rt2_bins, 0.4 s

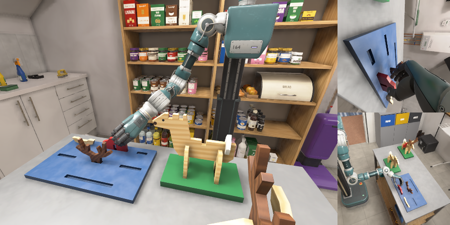R 515 -444 67, 4 -76 -65, 99 10 -5, 25, tips 15 26 124, 21 66 125, 4 66 126, -12 67 121, -28 70 109. Base. Camera 959 -106 425, -87 -27 -41, -29 96 0

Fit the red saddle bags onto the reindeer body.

0 128 128 118 128 128 128 225 128 132 128 128 123 128 128 122 128 128 123 128 128 122 128 128 128 128
